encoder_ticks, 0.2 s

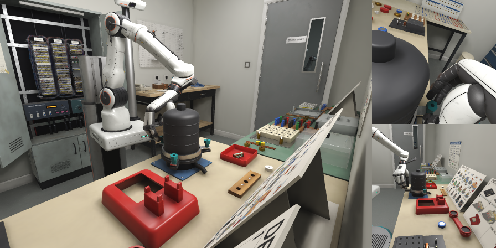R joints -26 5 122 -64 87 128, 491 39 88, 25 -6 -97, -24 -97 0, 30, tips 21 41 176, 33 92 178, 9 92 178, -14 57 94, -30 56 84. Torso joints 465. Base. Camera 1123 -361 361, -74 61 -29, 63 77 1
1747,2110,3435,1324,3043,3499,30,21,41,176,33,92,178,9,92,178,-14,57,94,-30,56,84,465,0,0,2048

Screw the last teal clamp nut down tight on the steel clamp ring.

1750,2035,3522,1297,2911,3439,29,21,42,176,33,92,178,9,92,178,-14,57,93,-30,56,84,465,0,0,2048
